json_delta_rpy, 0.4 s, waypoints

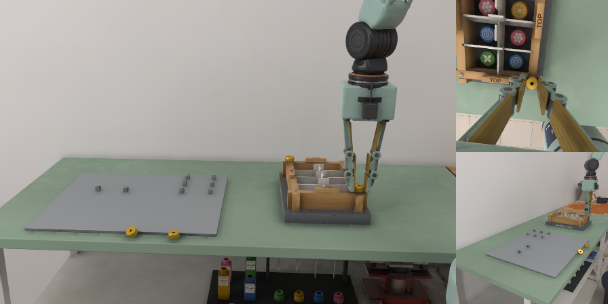R 420 -145 104, 0 0 -100, -82 -58 0, 25. Base. Camera -93 950 530, 62 -73 -29, -76 -65 0

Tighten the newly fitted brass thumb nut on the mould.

{"arm": {"position": {"x": -0.7, "y": -0.6, "z": 0.0}, "rotation": {"roll": 0.0, "pitch": 0.0, "yaw": -37.3}, "grip": 0.00}}
